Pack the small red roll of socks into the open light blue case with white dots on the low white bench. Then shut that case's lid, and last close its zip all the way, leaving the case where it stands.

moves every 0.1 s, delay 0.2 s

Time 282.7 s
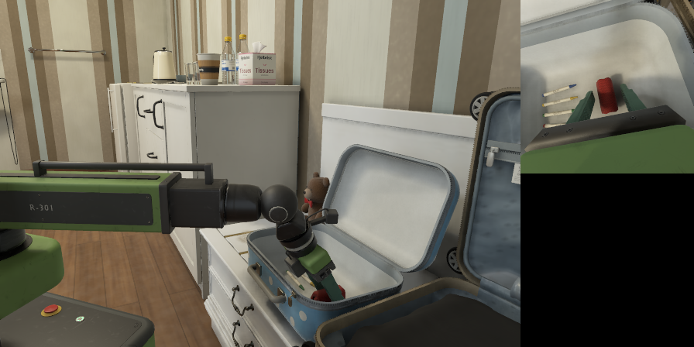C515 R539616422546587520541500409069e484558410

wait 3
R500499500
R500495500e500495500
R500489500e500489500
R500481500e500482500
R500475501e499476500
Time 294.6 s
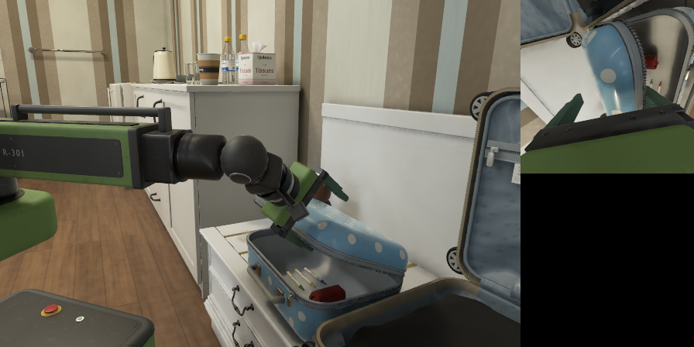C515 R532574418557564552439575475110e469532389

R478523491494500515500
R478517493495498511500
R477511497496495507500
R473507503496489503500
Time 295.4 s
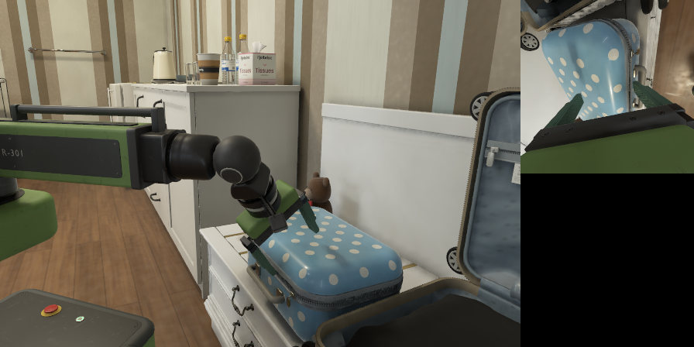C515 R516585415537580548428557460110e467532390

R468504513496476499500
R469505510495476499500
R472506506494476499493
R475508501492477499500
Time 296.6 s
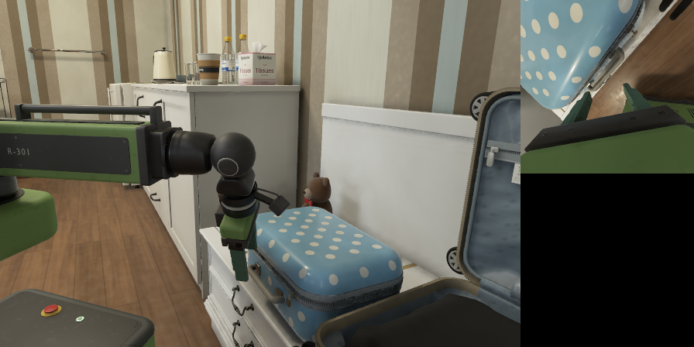C515 R494594415506594534484534407063e466531398

R510508475482484497488
R512506475481484497500
R513504476481484497492
R514502476481485497500
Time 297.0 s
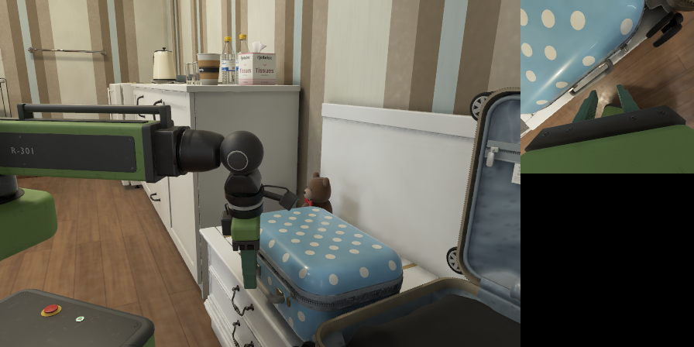C515 R497597407505599515503515401038e469531401

R514500476482485498500
R515498476482484499500
R515495477482484499500
R514494481484486499500
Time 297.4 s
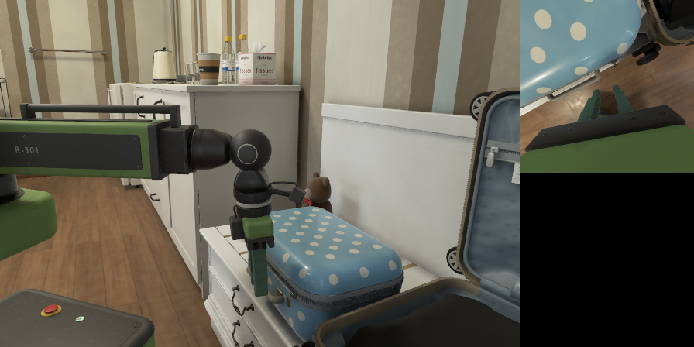C515 R501598400506600497519496402030e472531405

R511495486487490499500
R507496491492494500500
hold
hold
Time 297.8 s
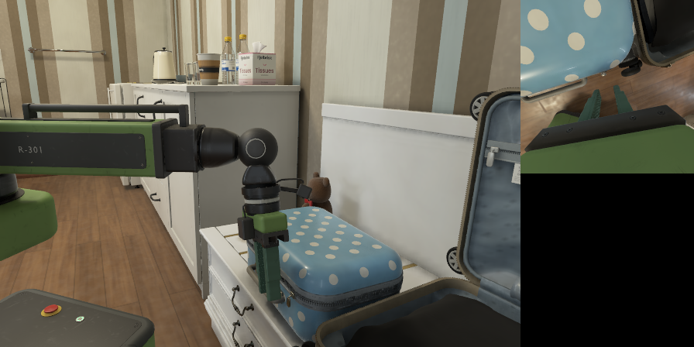C515 R506597393509597479536477409030e475532409

hold
hold
R500502500
R500508500e499508500
R500514500e499515500
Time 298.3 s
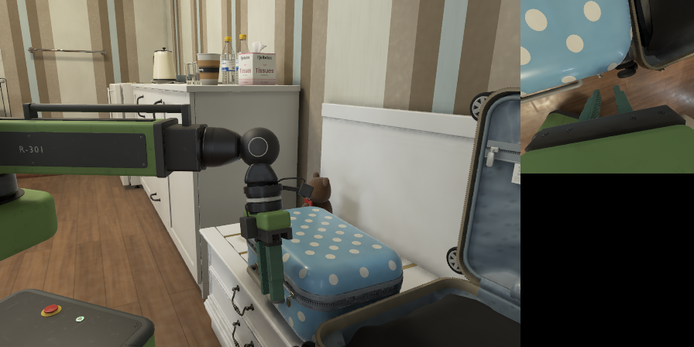C515 R506596392509597477537475411030e475531409

R500517500e499517500
R500513500e499513500
hold
hold
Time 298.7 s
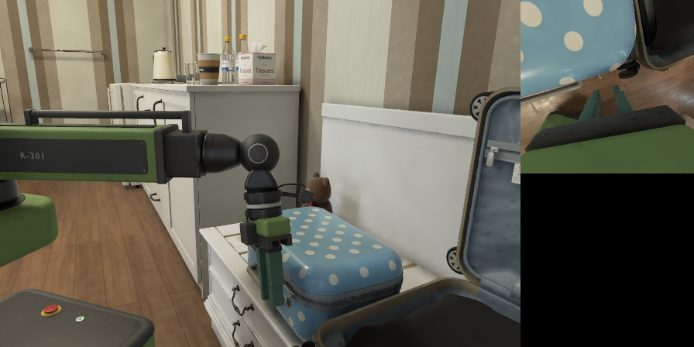C515 R506601392509597477537475411030e475536409

hold
R503500502
R506500504
R511500506500499500500
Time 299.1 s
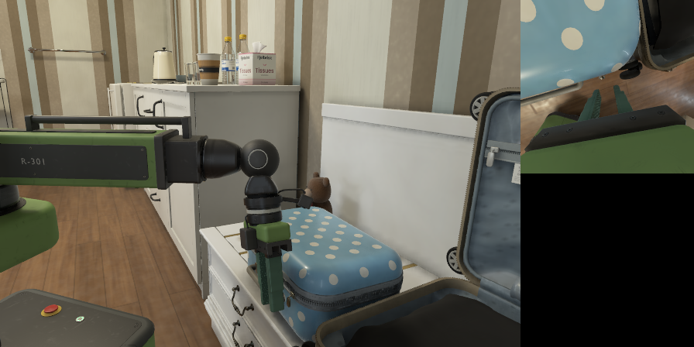C515 R506602392509597477537475410030e475537409

R514500507
R514500507
R512500506
R508500504
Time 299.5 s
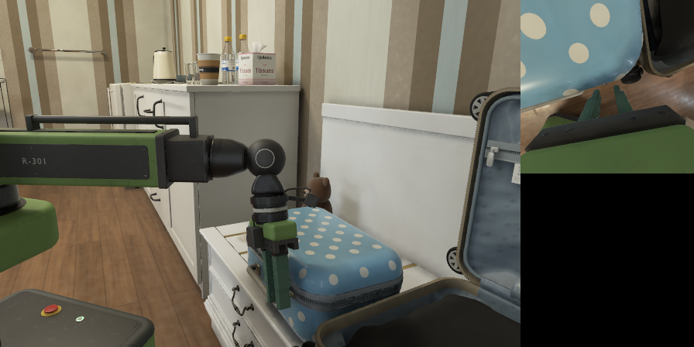C515 R510602394509597477538475411030e479537411

hold
R501500501
R500500500500500499470
hold
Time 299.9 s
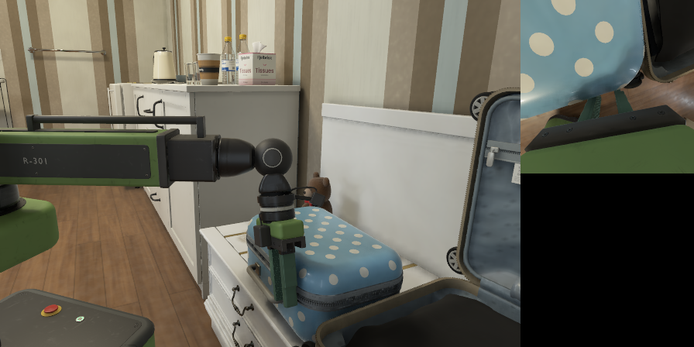C515 R512602395509597477538475411030e481537412

hold
hold
hold
hold
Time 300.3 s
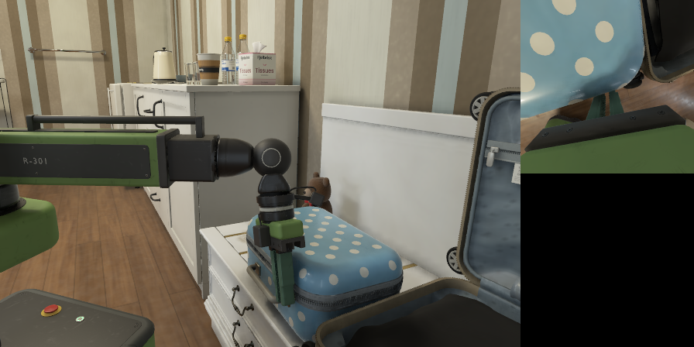C515 R512602395510597477538475411011e480537412

R500501500501500501500
R500501501
R498502504502500501500
R496502508503500502500
R493503517
R490503525503500502500
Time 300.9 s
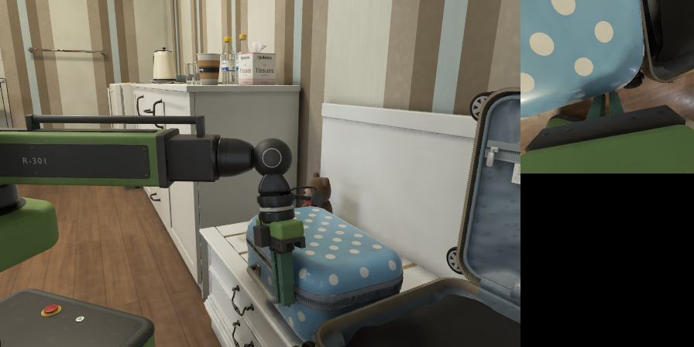C515 R512602395510597478538476410011e480537411

R487503533
R485502537503500501500
R485502538503499501500
R484502539503499502500
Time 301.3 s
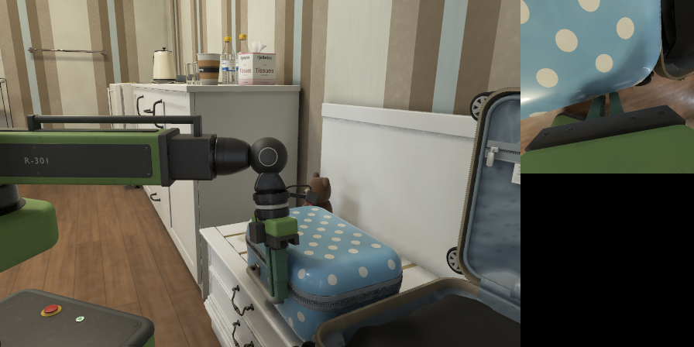C515 R508602403508598481538479410011e477537417

R484502539503500502500
R484502539503500502500
R485502539503500502500
R484501538503500502500
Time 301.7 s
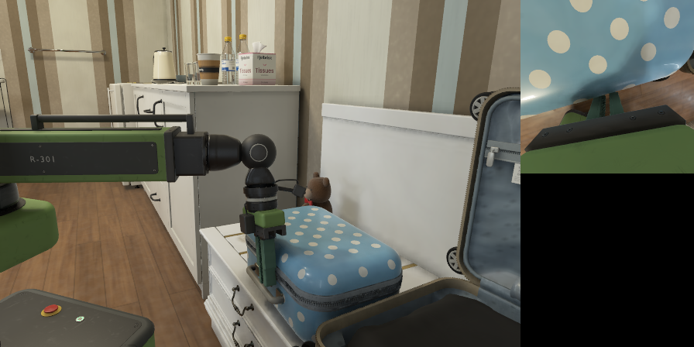C515 R503603416507598484538482409011e473537426

R484501539503500502500
R484501539503500502500
R484502539503500502500
R484502539504499502500
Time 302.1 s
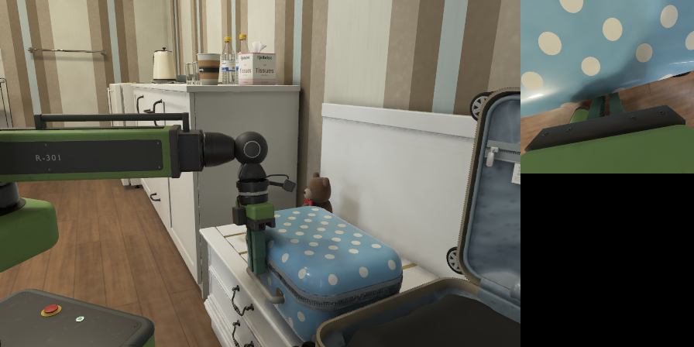C515 R498603428506599487538486409011e469537434

R484502537504499502500
R486502535504500502500
R488502530504500502500
R491501525503500502500
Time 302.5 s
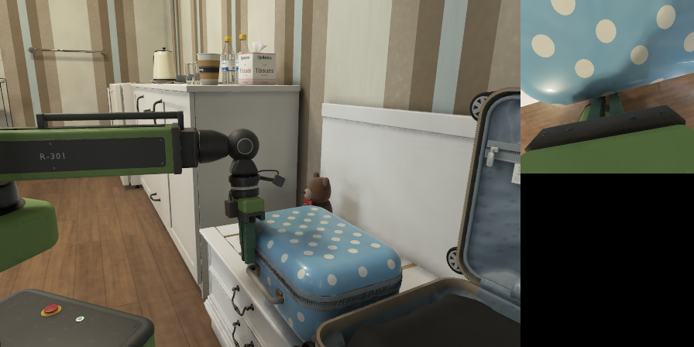C515 R493603440504600491539490408010e465537441

R494501518502500502500
R496501514502500502500
hold
R499501506
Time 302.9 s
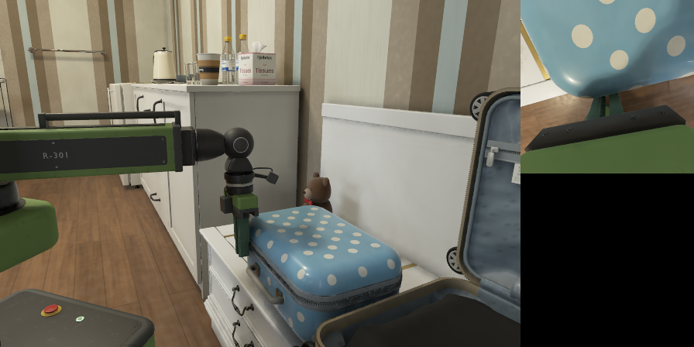C515 R490603447503600495539494408010e464537444

hold
hold
hold
R500501502500499501530
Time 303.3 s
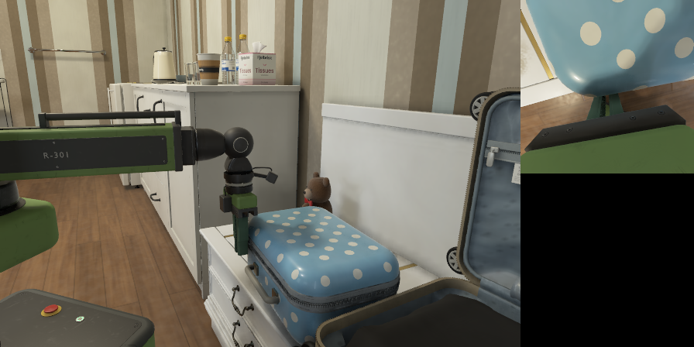C515 R489604449502600496538495408010e464537445

hold
hold
hold
hold
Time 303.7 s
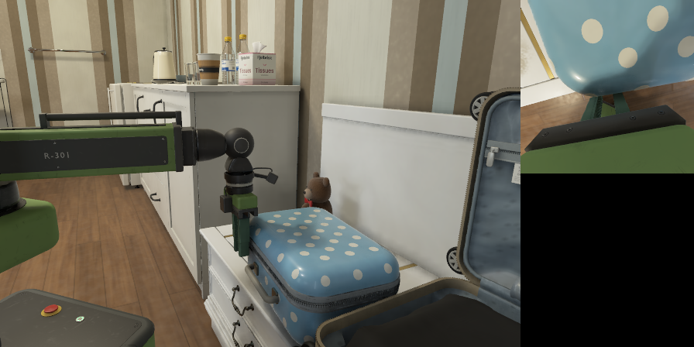C515 R489604449502600496539496408038e464537445

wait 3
R497500499499500501500
R492500497499500503500
R485500494498500506500
R478499492497500509500
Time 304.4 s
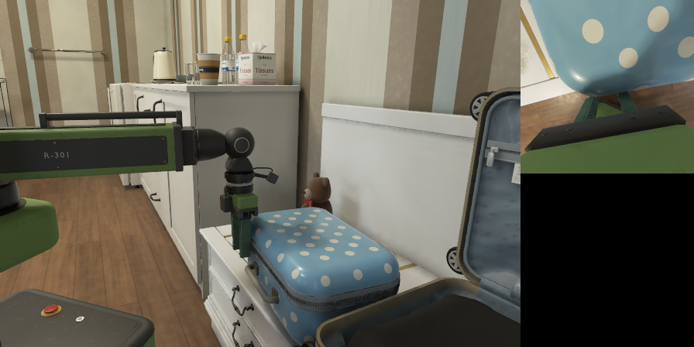C515 R489604449501600496539496408040e464537445

R475498491496500510500
R478497491496500509500
R484497494497500507500
R491498497
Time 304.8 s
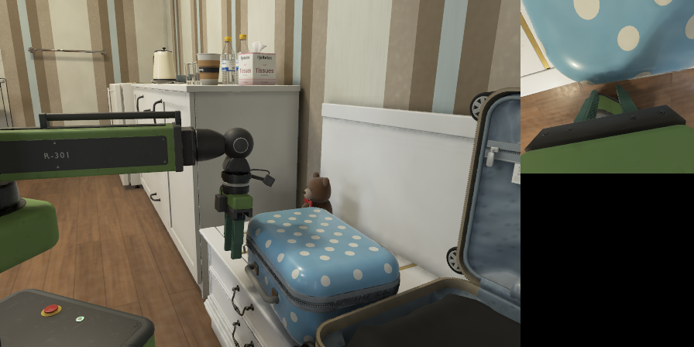C515 R482603447492599492540496408040e463537445

hold
hold
hold
hold
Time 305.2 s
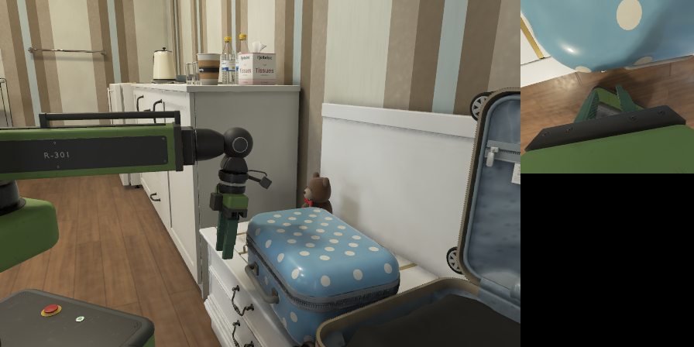C515 R479603446487599491540496408040e463537445

R500496500e500496500
R500488500e500488500
R500478500e500480500
R500469500e501474501
R500464500e502471502
R500464500e502471501
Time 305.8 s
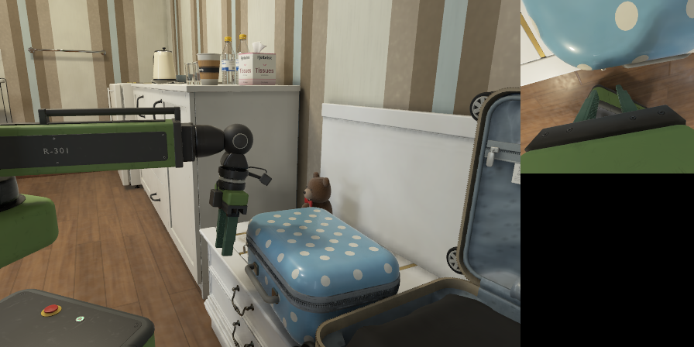C515 R479599446487599491540496408040e463531445

R500465500e501471501
R500467500e499471500
R500473500e497473498
hold
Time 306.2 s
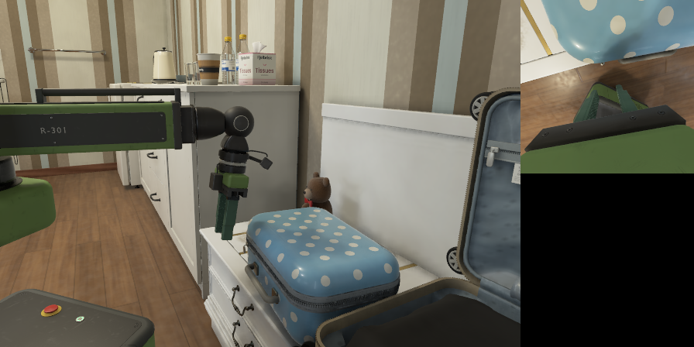C515 R479588445486599490540496408040e464521446

hold
hold
hold
hold
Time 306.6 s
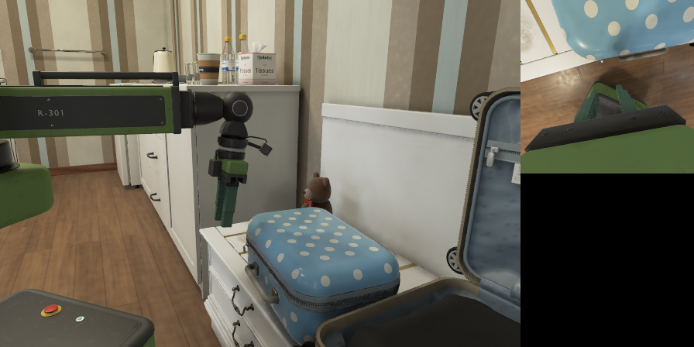C515 R479583445487599491540497408040e463517445

hold
hold
hold
hold
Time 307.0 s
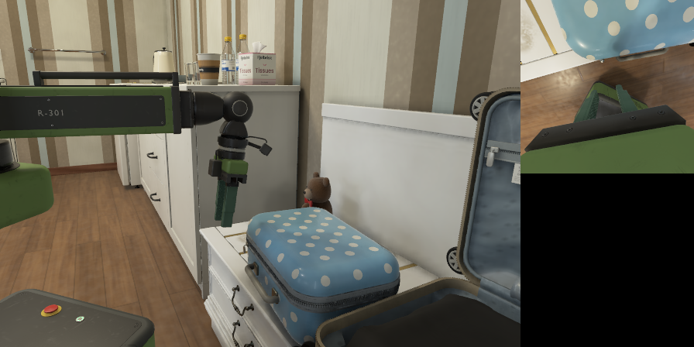C515 R479583445487599491540497408040e463517445

hold
hold
hold
hold
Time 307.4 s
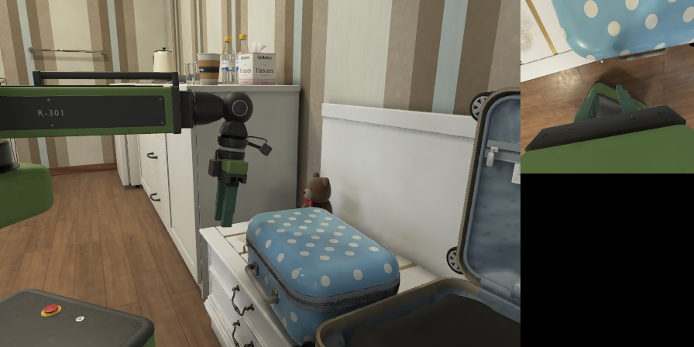C515 R479583445487599491540497408040e463517445

done
